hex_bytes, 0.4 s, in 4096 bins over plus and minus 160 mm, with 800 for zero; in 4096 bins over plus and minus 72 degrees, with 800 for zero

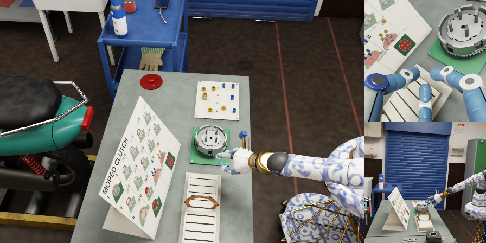R 128 1069 729, -63 60 49, 72 69 8, 17, tips 0 -17 147, 14 8 147, -14 9 147. Base. Camera 1212, -1 76 65, 100 1 0

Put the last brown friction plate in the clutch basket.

5F37686E871C73A947DF3800800800800800800800800800800800800
